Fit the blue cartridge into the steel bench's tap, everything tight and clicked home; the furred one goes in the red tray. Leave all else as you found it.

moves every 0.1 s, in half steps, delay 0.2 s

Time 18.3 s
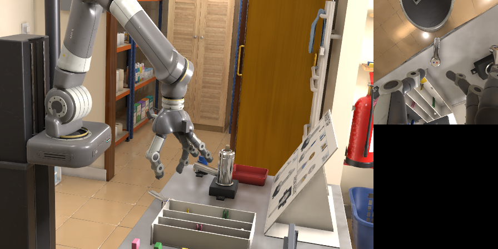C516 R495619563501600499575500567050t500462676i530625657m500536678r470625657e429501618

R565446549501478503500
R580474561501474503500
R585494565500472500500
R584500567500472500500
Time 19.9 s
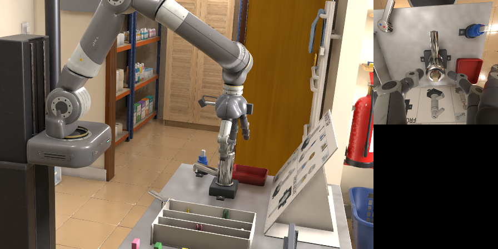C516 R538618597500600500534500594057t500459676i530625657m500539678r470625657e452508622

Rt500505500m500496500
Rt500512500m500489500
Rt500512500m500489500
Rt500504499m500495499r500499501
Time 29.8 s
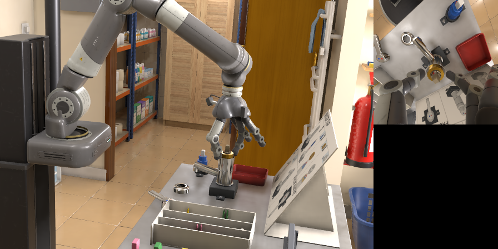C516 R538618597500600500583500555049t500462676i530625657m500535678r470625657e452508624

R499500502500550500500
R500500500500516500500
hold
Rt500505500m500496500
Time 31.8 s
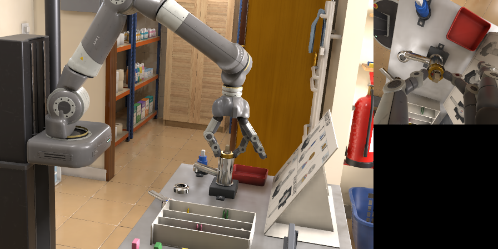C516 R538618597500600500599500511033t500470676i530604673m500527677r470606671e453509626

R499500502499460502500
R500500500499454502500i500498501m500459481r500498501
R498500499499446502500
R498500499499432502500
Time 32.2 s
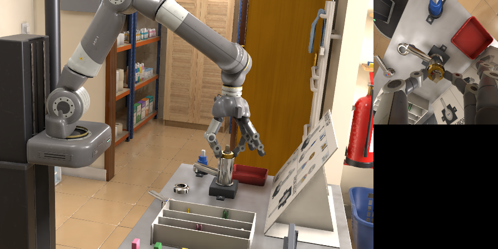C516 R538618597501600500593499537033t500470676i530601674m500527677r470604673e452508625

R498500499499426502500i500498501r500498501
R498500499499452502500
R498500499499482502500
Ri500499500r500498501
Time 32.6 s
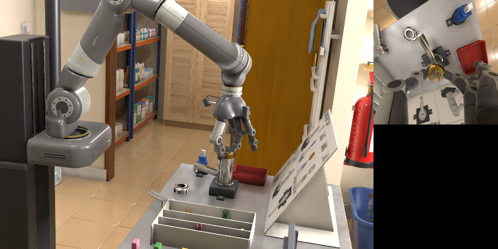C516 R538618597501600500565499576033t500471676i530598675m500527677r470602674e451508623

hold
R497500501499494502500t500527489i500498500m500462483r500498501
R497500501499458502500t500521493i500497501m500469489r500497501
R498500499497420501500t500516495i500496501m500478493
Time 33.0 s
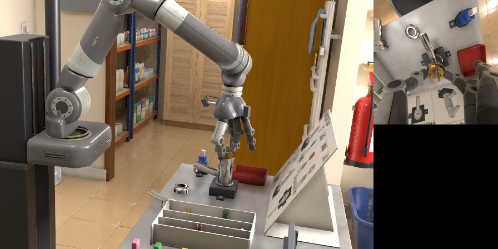C516 R538618597501600500562499579033t500470676i530597675m500527677r470600674e451508622

R498500499498402499500t500512496i500498501m500483495r500498501
R498500499499398502500t500509497m500487496r500498501
R498500499499396502500t500504499i500501500m500494499r500499500
R498500499498398499500t500500499m500499500r500501500
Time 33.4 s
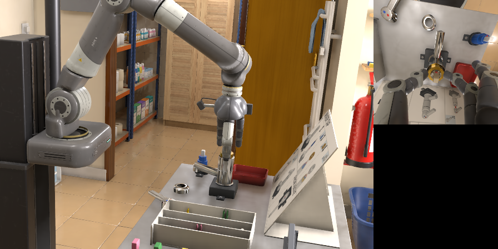C516 R538618597501600500506500600035t500470676i530593677m500528678r470597676e451508620

R498500499498434499500t500499500m500501500
R498500499500482500500t500498500m500502500
R500500500500534500500t500497500m500503500e504500512
R500500500500576500500t500496500i500513493m500504500r500511494
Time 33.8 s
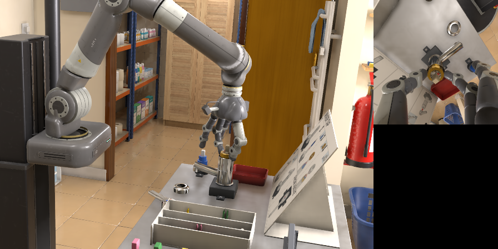C516 R538618597500600500449500586039t500468676i530594676m500530678r470598675e450508617

R501500503500596500500i500517491r500514492
R501500498500600500500i500517490r500520486
R501500498500600500500i500516489
R500500500500600500500i500514490r500509492
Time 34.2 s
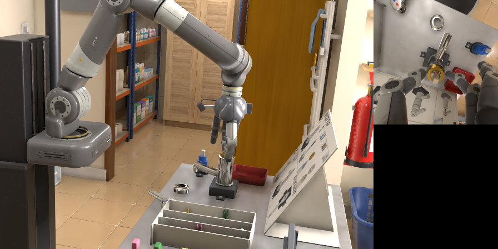C516 R538618597500600500504500600046t500464676i530608670m500534678r470610669e451508620

R499500502500600500500i500510492r500509492
R500500500500600500500i500505495r500509492
R498500499500600500500i500503498r500507494
R500500500500600500500r500503497
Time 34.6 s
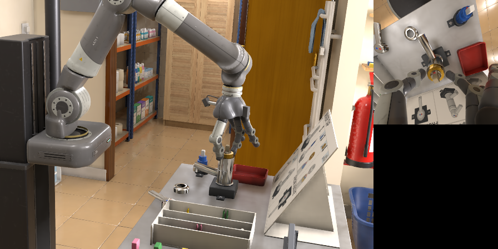C516 R538618597500600500566500575047t500464676i530622659m500534678r470617664e452508623

R500500500500600500500r500505496
R500500500500598500500
R500500500500598500500r500505496
R500498500500600500500r500504496e506504524
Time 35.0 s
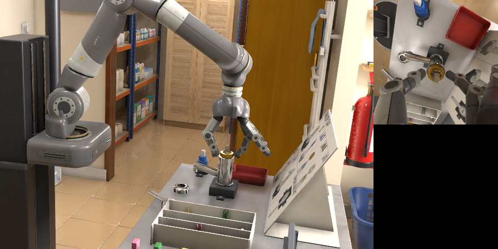C516 R538618597500600500600500498047t500464676i530625657m500534678r470621661e453509626

R500498500500600500500r500502498
R499500502500602500500
R500500500500604500500
R500500500500604500500
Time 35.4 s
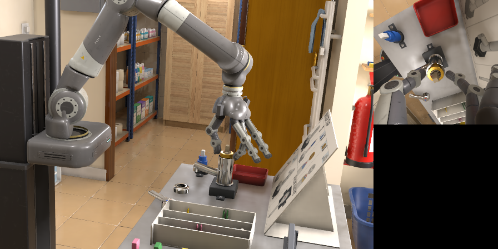C516 R538618597500600500570500428047t500464676i530625657m500534678r470625657e454509630

R500500500500604500500
R498500499498604499500
R500500500498604499500
R500500500500604500500
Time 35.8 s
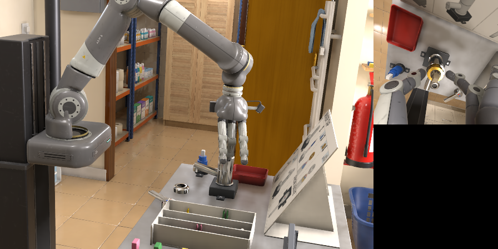C516 R538618597500600500496500400047t500464676i530625657m500534678r470625656e456510635

R500500500500604500500
R500500500501604498500e512512538
R500500500500604500500
R502500501500604500500
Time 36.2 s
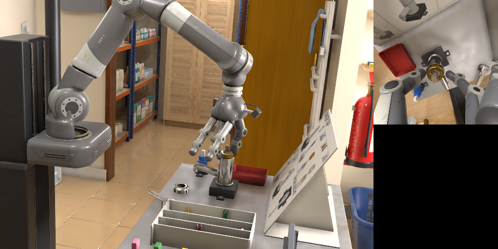C516 R538618597500600500425500434047t500464676i530625657m500534678r470625656e457512640

R500502500498604499500
R498500499500604500500
R500500500500598500500t500504500m500496500
R503500499500566500500t500505500m500495500
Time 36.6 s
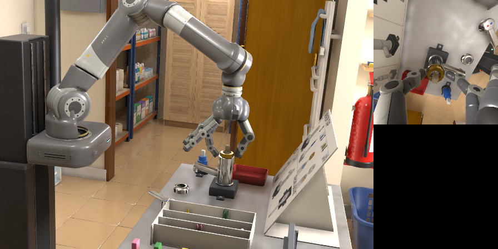C516 R538618597500600500400500499047t500464676i530625657m500534678r470625656e461516650

R500500500500528500500t500505500m500495500
R498500499500508500500t500503499m500496499r500499501
Rt500510497i500495504m500483495r500495504
R500500500t500519494i500493506m500470489r500493506
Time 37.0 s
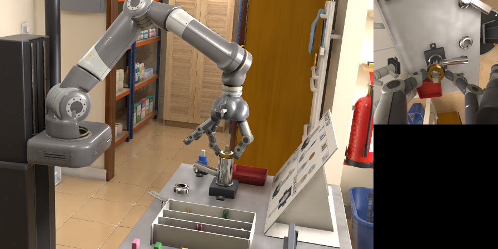C516 R538618597500600500413500549039t500468676i530625657m500531678r470625656e464520656

Rt500523492i500493506m500466486r500493506
R500498500500492500500t500520493i500492506m500469488r500492506
R500498500500454500500i500492506m500471489r500492506
R500498500500412500500t500518494i500492506m500473490r500492506
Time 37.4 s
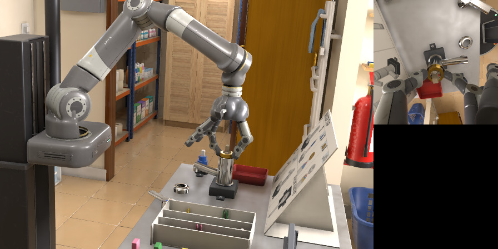C516 R538618597500600500413500549034t500470675i530618663m500528677r470618662e464520656

R500498500500396500500t500517495i500492505m500475491r500492505
R500500500500394500500t500516495i500492505m500476492r500492505
R500498500500392500500i500492505m500477492r500492505
R500498500500392500500t500515496i500492504m500478493r500492504
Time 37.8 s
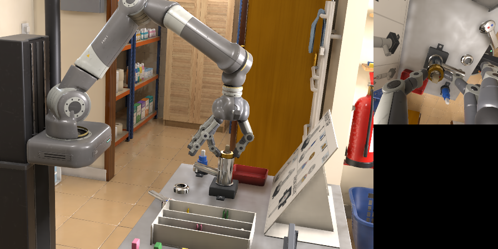C516 R538618597500600500401500486035t500470675i530608670m500528677r470608670e461516649

R498500499500394500500
R498500499500394500500
R498500499500394500500t500514496i500496502m500479493r500495502
R498500499500394500500i500496502m500480493
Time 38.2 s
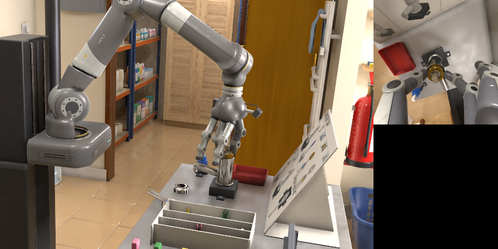C516 R538618597500600500444500417035t500470675i530599675m500528678r470599674e458512641

R498500499500396500500t500513496m500480494
R498500499500398500500m500481494
R498500499500398500500
R498500499499398502500
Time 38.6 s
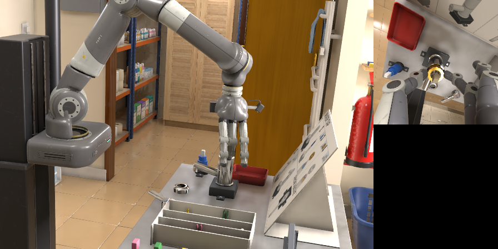C516 R538618597500600499522499402035t500470675i530595676m500528678r470595676e455510634

R498500499499398502500
R499500497500398500500
R499500497502398501500
R499500497500400500500
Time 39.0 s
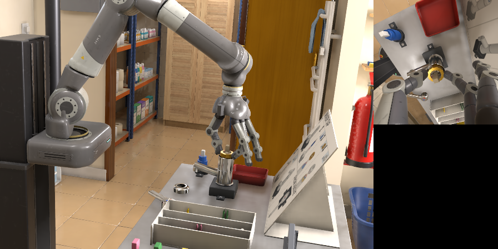C516 R538618597500600499585500447035t500470675i530595676m500528678r470595676e454509630

R499500497500400500500
R499500497500398500500
R501500498499398502500
R501500498499398502500
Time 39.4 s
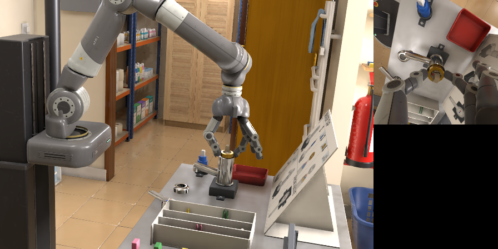C516 R538618597500600500599500512035t500470675i530595676m500529678r470595676e452508625

R501500498500398500500e499500491
R501500498500398500500
R501500498500398500500
R501500498500400500500
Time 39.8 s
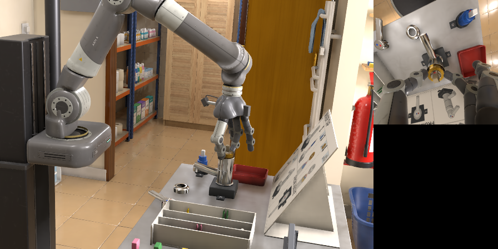C516 R538618597500600500553500585035t500470675i530595676m500528678r470595676e451508622

R500500500500400500500t500508498m500487496
R500500500500398500500t500502500m500497500
R500500500500410500500t500499500m500501500
R500500500500452500500t500498500m500502500
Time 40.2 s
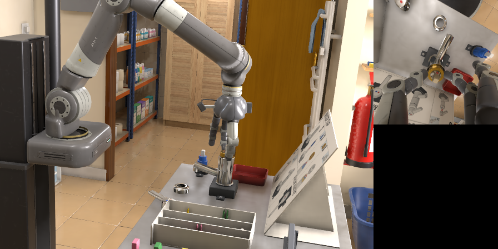C516 R538618597500600500478500598036t500470675i530595676m500529678r470595676e451508619

R500502500500502500500t500497500m500503500
R500500500500552500500t500497500
R500500500500586500500m500502500
R500500500500600500500t500498500i500514492r500514493
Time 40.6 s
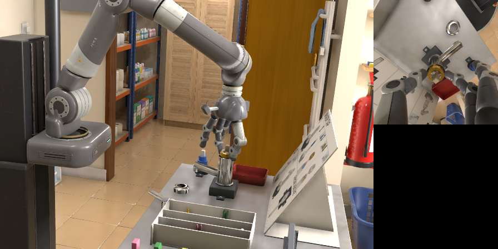C516 R538618597500600500457500590041t500467676i530595676m500532678r470595676e450508617

R500500500500602500500i500519489r500520489
R500500500500600500500t500499500i500520488m500501500r500522486
R499500502500600500500t500499500i500517488r500515489
R500500500500600500500i500511491r500511492
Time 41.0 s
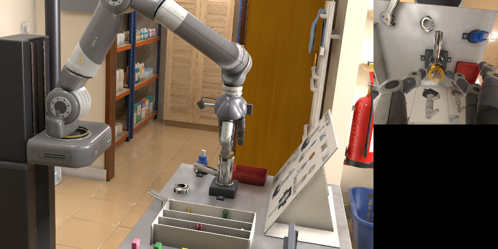C516 R538618597500600500531500595045t500465676i530609669m500533678r470610668e451508620

R500500500500600500500i500507494r500507495
R500500500500600500500i500504497e507502522
R500500500500598500500r500501499
R499500502500598500500r500501499
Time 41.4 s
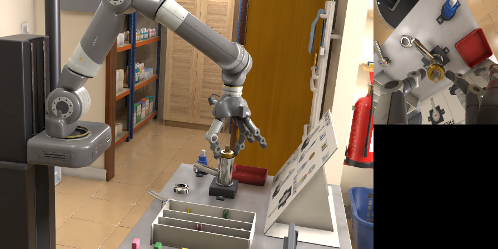C516 R538618597500600500589500546046t500464676i530623658m500534678r470624657e452508623

R498500499500600500500
R500500500500600500500r500503497
R500500500500598500500
R500500500500600500500
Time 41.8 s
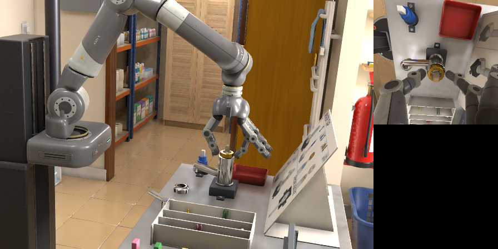C516 R538618597500600500596500471046t500464676i530625657m500534678r470623659e453509627

R500500500500602500500
R500500500501604498500
R500500500498604499500
R500500500500606500500
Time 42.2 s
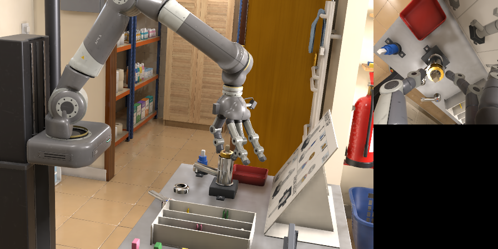C516 R538618597500600500556500417046t500464676i530624657m500534678r470622659e454509631

R500500500500604500500e509508529
R500500500500604500500
R499500502500604500500
R500500500500604500500
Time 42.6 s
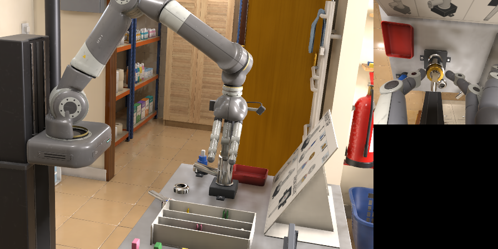C516 R538618597500600500468500405046t500464676i530624657m500534678r470622659e456511636

R500500500498604499500
R500500500498604499500
R500500500500604500500
R500502500500604500500
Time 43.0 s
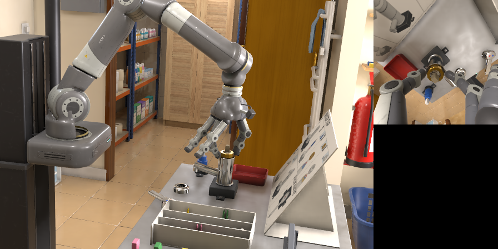C516 R538618597500600500414500449046t500464676i530624657m500534678r470622659e458513643

R500502500500604500500
R500500500500588500500t500505500m500495500r500502498
R501498498500550500500
R501500498500518500500t500505500m500495500
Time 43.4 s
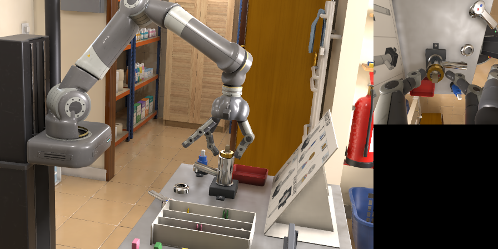C516 R538618597500600500406500535046t500464676i530624657m500534678r470622659e462517651

Rt500504499m500493498
Rt500513496i500497503m500477492r500500499
R500500500t500522492i500493506m500465485r500496503
R500500500500500500500i500491508m500467487r500493505
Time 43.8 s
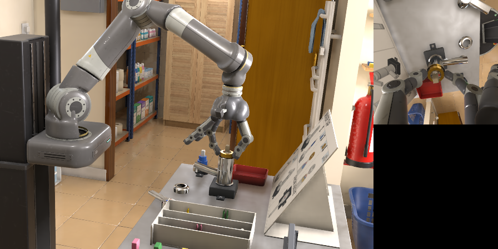C516 R538618597500600500413500549038t500468676i530624657m500530678r470621660e463519654

R500498500500480500500t500520493i500492506m500469488r500494504
R500498500500436500500t500519494i500492506m500471489r500497502
R500498500500404500500t500518495i500494504m500472490r500499500
R500498500500394500500t500517495i500498501m500473491
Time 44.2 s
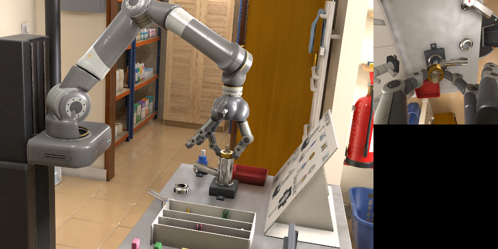C516 R538618597500600500410500544035t500470675i530615665m500528677r470609669e463519654

R500498500500392500500m500474491
R498500499500392500500t500516495i500502498m500475491r500504497
R498500499500394500500t500515496m500476492
R498500499500394500500t500514496m500477493
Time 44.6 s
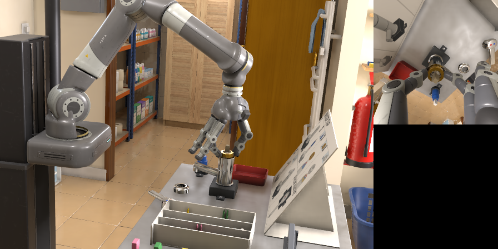C516 R538618597500600500409500458035t500470675i530604673m500528678r470603674e459514645

R498500499500394500500m500478493
R498500499500394500500m500479493
R498500499500394500500t500513496m500480493
R498500499502396501500t500512497m500481494
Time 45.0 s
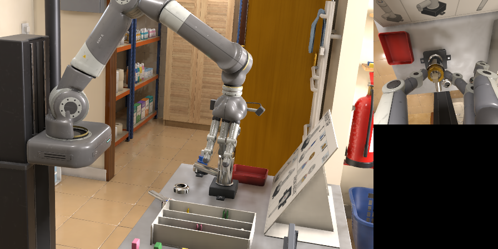C516 R538618597500600499470499405035t500469675i530602674m500528678r470602674e456511637

R498500499501398503500m500482494
R498500499499398502500
R498500499500398500500t500512497m500483495
R498500499500400500500t500511497
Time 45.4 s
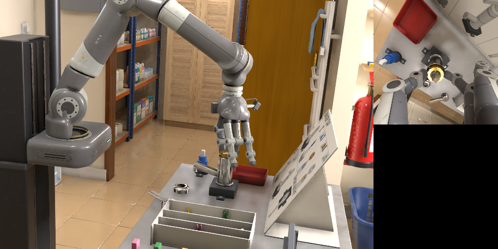C516 R538618597500600500548500412035t500469676i530602674m500528678r470602674e454510632

R498500499500400500500e496498488
R499500497500398500500m500483495
R499500497500398500500
R499500497499398502500t500510497m500484495
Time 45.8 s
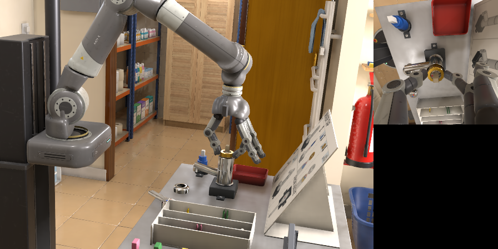C516 R538618597500600500596500471035t500469676i530602674m500528678r470602674e453509628

R499500497499398502500
R499500497500400500500
R499500497500400500500
R501500498500398500500
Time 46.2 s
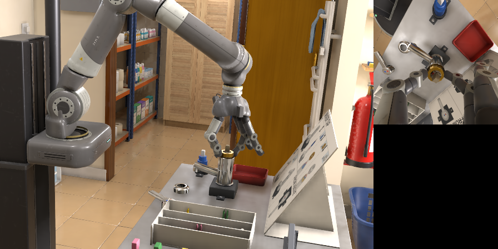C516 R538617597500600500588500548036t500469676i530602674m500528678r470602674e452508624

R501500498500398500500t500511497m500482494
R501500498500398500500
R500500500499398502500i500506497r500506497
R500500500499398502500t500505499i500503498m500491498r500503498
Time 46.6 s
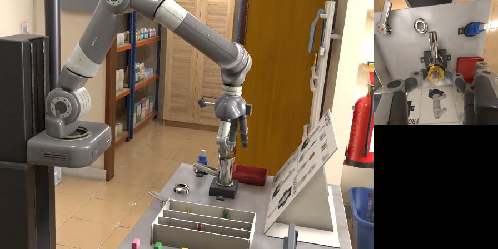C516 R538617597501600500528500596036t500470675i530602674m500529678r470602674e451508621

R500500500500398500500t500499500i500499500m500500501r500499500
R500500500500426500500t500498500i500496503m500502500r500496503
R500502500500472500500t500497500i500499501m500503500r500499501
R500502500500524500500t500497500m500503500
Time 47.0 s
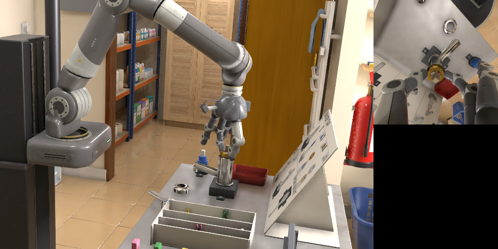C516 R538617597500600500454500589038t500468676i530603673m500530679r470603673e450508617

R500500500500570500500t500497500i500503498m500503500r500501499
R500498500500594500500i500509494r500509494e505498521
R500500500500600500500i500512491r500513491
R499500502500600500500i500517487r500519486
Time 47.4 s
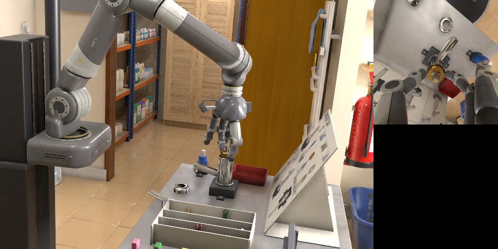C516 R538618597500600500472500596044t500466676i530603673m500533679r470603674e450508618

R500500500500600500500i500513490r500513490
R500500500500600500500i500509493r500507494
R500500500500600500500i500507495r500505496
R500500500500600500500r500505496
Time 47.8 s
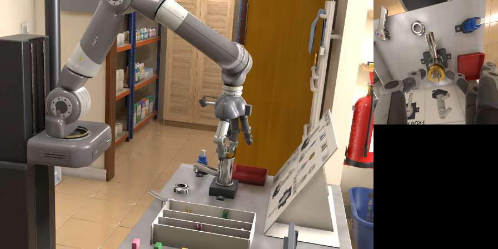C516 R538617597500600500547500588046t500464676i530613666m500534678r470615665e451508622

R500500500500600500500i500505496
R500500500500598500500i500506494r500505496
R500500500500598500500r500505495
R500500500500600500500i500504496
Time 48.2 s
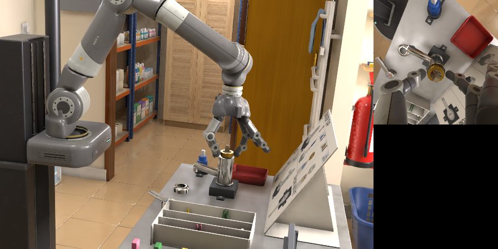C516 R538618597500600500595500530046t500464676i530620662m500534678r470620662e452508625

R499500502500600500500i500503497r500504496
R500500500500600500500i500503497r500503497
R500500500500602500500r500503497
R500498500500602500500i500503497
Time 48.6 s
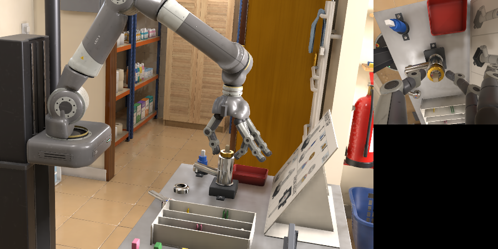C516 R538618597500600500585500447046t500464676i530620661m500534678r470620661e453509628

R499500502498604499500i500503497r500503497e505504527
R498500499498604499500i500503497r500503497
R500500500500604500500i500503497r500506495
R501500498501604498500r500507494
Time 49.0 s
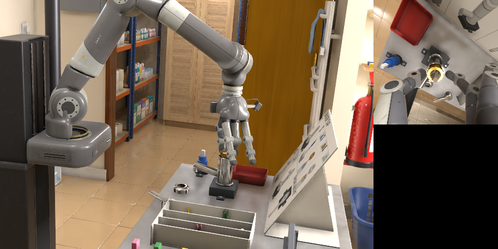C516 R538617597500600500530500405046t500464676i530618663m500534678r470619662e455510633

R500500500501604498500i500505496r500508493
R499500502500604500500i500506495r500503497
R500500500500604500500
R500500500500606500500i500505496e516514538
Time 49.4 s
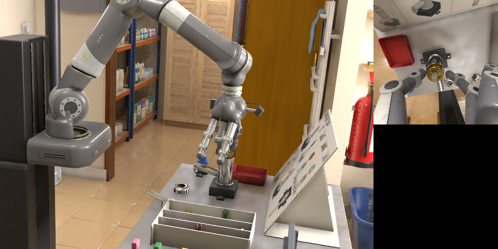C516 R538617597500600500443500418046t500464676i530617664m500534678r470625657e456511638

R500500500500606500500i500505496
R502500501500604500500i500505496
R500500500500604500500i500503497
R500500500500602500500t500502500m500497499
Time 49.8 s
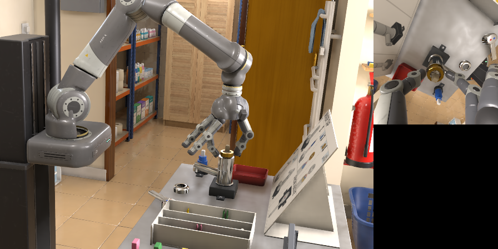C516 R538617597500600500401500485046t500464676i530622660m500534678r470625657e459514646

R500500500500572500500t500505500m500494499
R500500500499534502500m500495500
R499500497499510502500t500505500m500496500
Rt500503499m500496499
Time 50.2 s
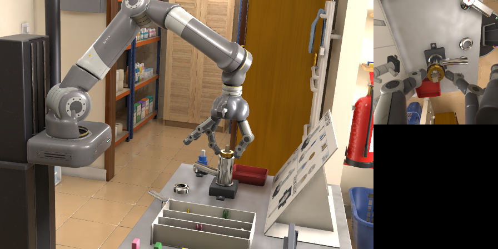C516 R538618597500600500411500545042t500466676i530624657m500532678r470625657e463518654

R500500500t500513496i500495504m500479493r500495504
Rt500523492i500493506m500464485r500493506
R500500500500498500500t500527489i500492506m500459481r500493506
R500500500500464500500t500528489i500492506m500459481r500492506
